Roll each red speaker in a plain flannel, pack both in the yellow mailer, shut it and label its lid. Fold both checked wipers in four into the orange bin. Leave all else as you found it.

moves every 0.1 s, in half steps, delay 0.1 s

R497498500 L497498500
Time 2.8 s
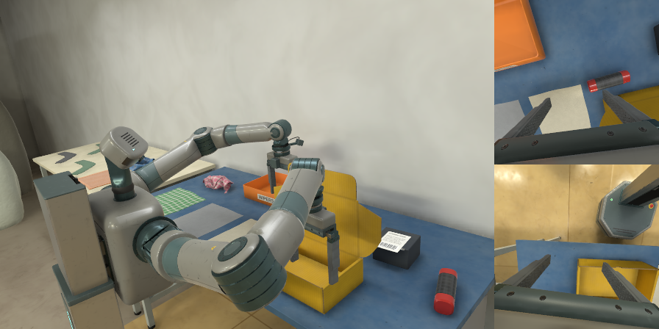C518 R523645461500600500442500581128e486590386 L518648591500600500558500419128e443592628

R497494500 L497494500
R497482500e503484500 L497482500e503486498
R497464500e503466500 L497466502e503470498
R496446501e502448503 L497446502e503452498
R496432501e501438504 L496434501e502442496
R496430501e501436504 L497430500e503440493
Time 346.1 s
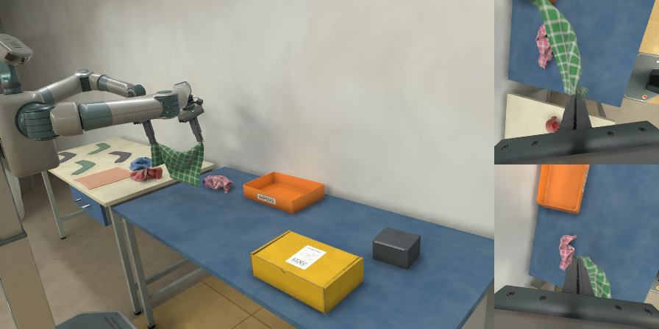C518 R427612711516598514433521429002e411549617 L363612726510599509453513413003e281525754

hold
hold
hold
hold
hold
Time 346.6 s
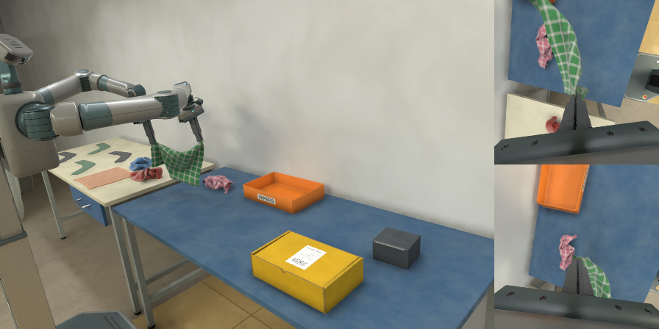C518 R427612711516598514433521429002e411549617 L363612726510599509453513413003e281525754

hold
hold
hold
hold
hold
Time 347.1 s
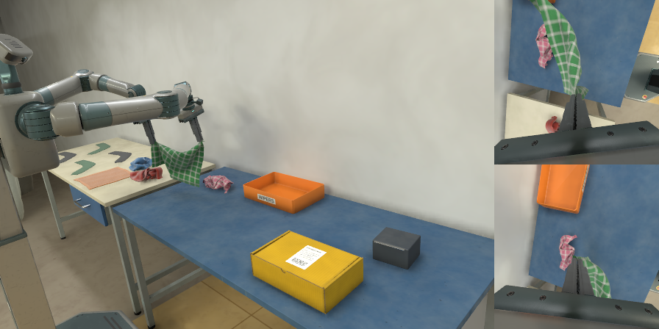C518 R427612711516598514433521429002e411549617 L363612726511599509453513413003e281525754

hold
R494512492500502500500 L496512491
R492526486501506502500 L493526483501498502500
R489548474503510500500 L489546474502496503500
R488560466504512502500 L487558465504496502500
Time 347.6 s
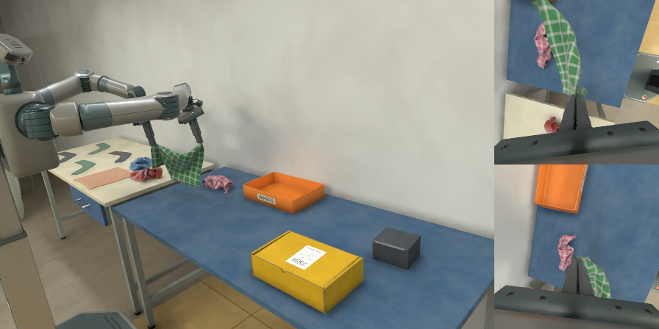C518 R426615710516598513432520430002e412550616 L363615725510599509453513412003e281526754

R488568459502514503500 L484568457504494502500
R485570454503514505500 L485570452
R484570453502516506500 L484568450503494500500e536534484
R482568451502516506500e509544457 L484568450
R483568448503516508500e508540460 L483566448503496500500
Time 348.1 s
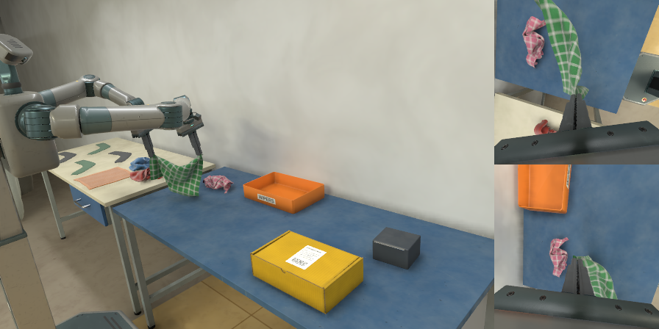C518 R424628702515598514425520437002e414558608 L360628717508599512456515411003e287532752

R483566448503516508500 L485566447503496500500
R483566446503516508500 L483566446502496499500
R483564446503516508500 L483566446502496499500
R484564443503516508500 L483564446502496499500
R484562443503516508500 L483564446502494499500
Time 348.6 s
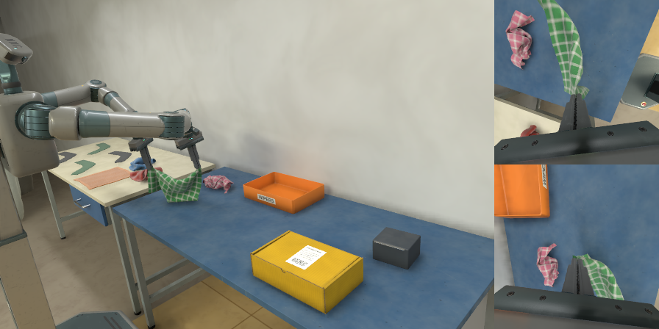C518 R421642692511598515417517447002e417566598 L358642706508599514459516410003e294539749

R483562441503516508500 L484562443
R483560441503516508500 L483562441502496499500
R482560440503516508500 L483562441503496500500
R483560438503516508500 L483562441503496500500
R483558438503516508500 L483560441503496500500
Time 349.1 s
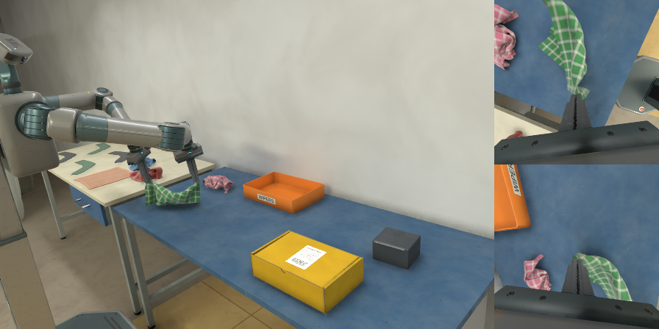C518 R418655680508598516411514457002e417574587 L355655695508598516462518409003e301550744

R483558438503516508500e497528448 L483558441502496499500e537552462
R480556438503516508500 L482558440502496499500
R480556438503516508500 L482558440502494499500
R480556438501514509500 L480556438
R482554437501514509500 L479556436502496499500
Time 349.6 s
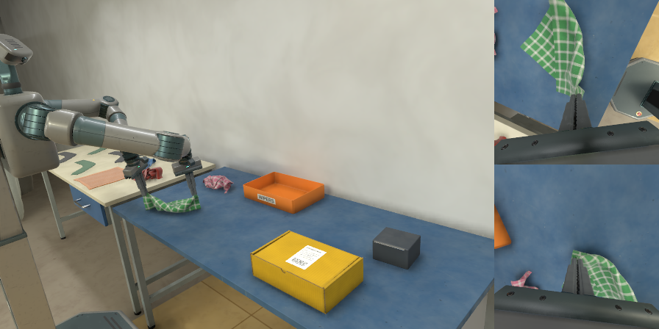C518 R416667668504598517406510467002e417580574 L352667683507598518465519408003e309560737

R481554435500514507500 L479554436500496497500
R481550435500514507500 L479552436
R480546438500514507500 L480546438499496498500
R481540445500512507500 L482540444
R485534454499510506500 L486532453e516534464
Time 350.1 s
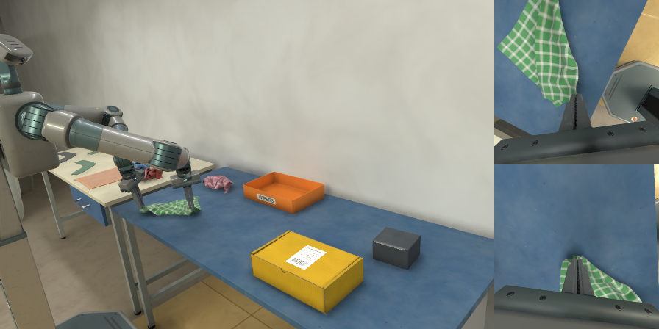C518 R413678655500599517403504476002e415585563 L349678670507598518467520408003e314572728

R487524465501508504500 L488526466500498500500e511524475
R492514479500506503500 L492514479
R495506489
hold
L497500500
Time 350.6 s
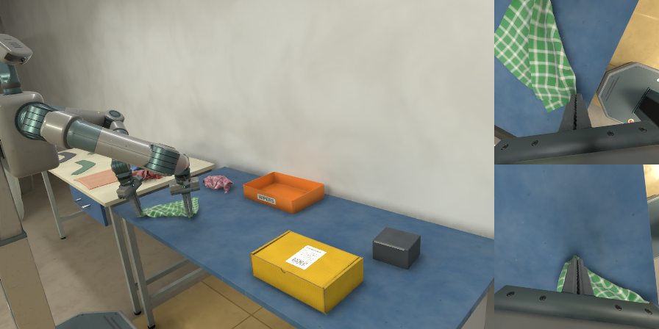C518 R411682649498598517402502481002e414587557 L348682664507598518468520407003e316577723

R497498500
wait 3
L497498502
hold
hold
L498498501500500500517
hold
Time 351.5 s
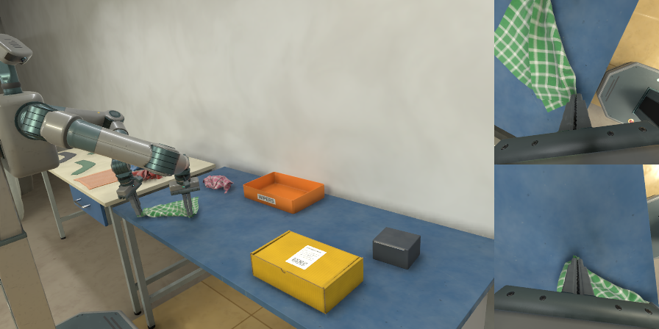C518 R411682649498599517402502481002e414587557 L348682665507598518468520407003e316578723

hold
hold
L496486498
L493462493
L492442489499502498505
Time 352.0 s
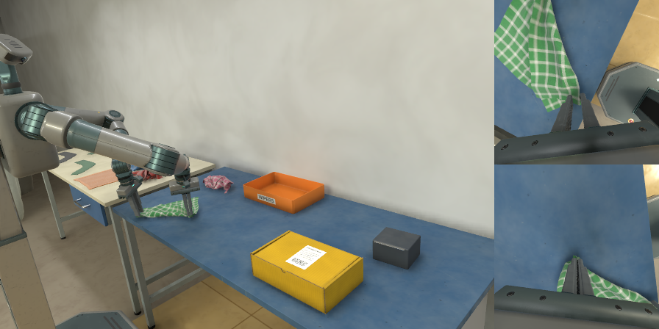C518 R411682649498599517402502481002e414587557 L348681664507598518468520407020e316577723

L494434487498506501500
L507444495498516501500
L524460510498526504500
L546478526496536505504e500456514
L567488546495540506500e497452520
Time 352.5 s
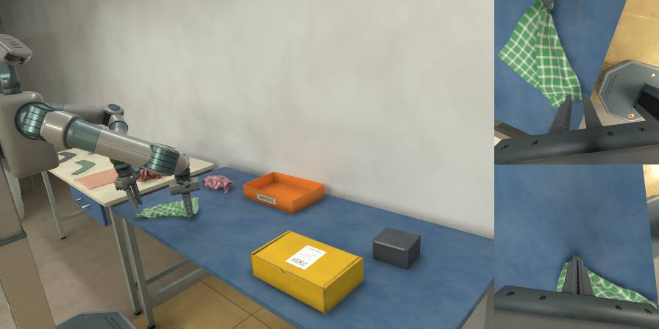C518 R411682649498599517402502481002e414587557 L349671664508598517459518411029e317570725

L585492560493542507500
L600494571493542507500
L610494579493542505503
L615496583493544505500
L614496584493544505500
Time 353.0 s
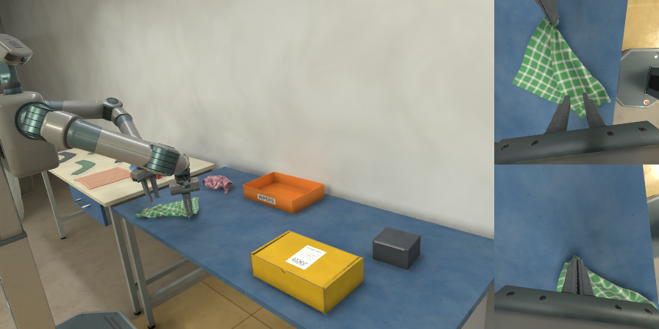C518 R411682649498599517402502481002e414587557 L368670677506599510435511425032e317562728

L610496582493544505500e507504490
L601498576495544503500e515512480
L592504567495544503500
L586516562496544505500
L581530558496544505500
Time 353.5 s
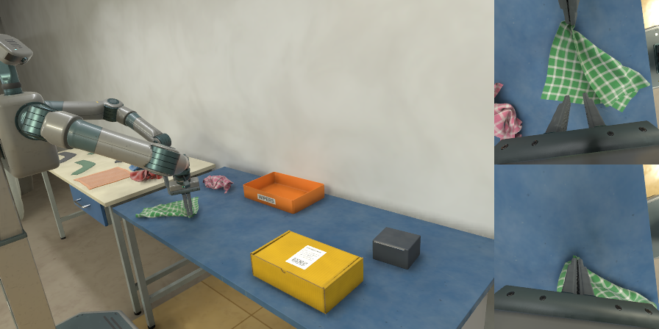C518 R411682649498599517402502481002e414587557 L389670693504600504415505448032e318563726

L574542555498542504500
L568548550498538504500
L556546541498532504500
L543538533500526503500
L527526520500520500500
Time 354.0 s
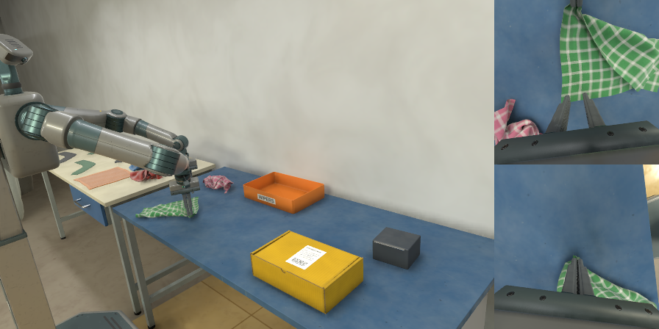C518 R411682649499599517402502481002e414587557 L403679704500600500404500472032e324575713

L513514511
hold
hold
hold
L494498499
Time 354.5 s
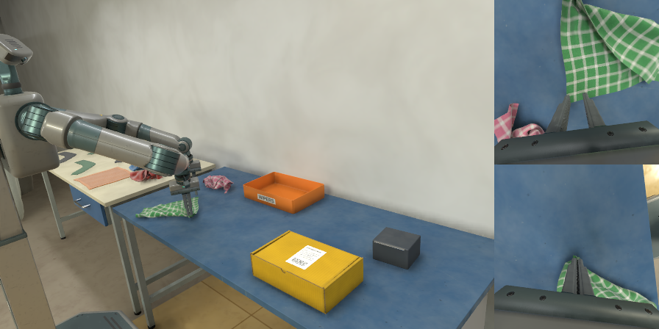C518 R411682649498599517402502481002e414587557 L406682706500600500402500478032e327580704

L494498499500500500500
L494502499500502500500
L496508501500504500500
L497516500500508500500
L498522501500510500500
L497520500500510500500
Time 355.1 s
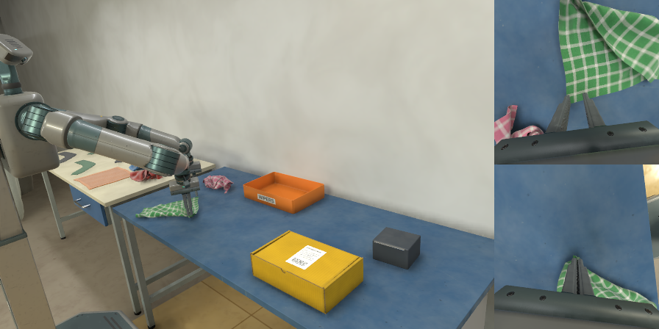C518 R411682649498599517402502481002e414587557 L407684706500600500402500481032e327582703

L497516502
L496512501
L494512502
hold
L492504499
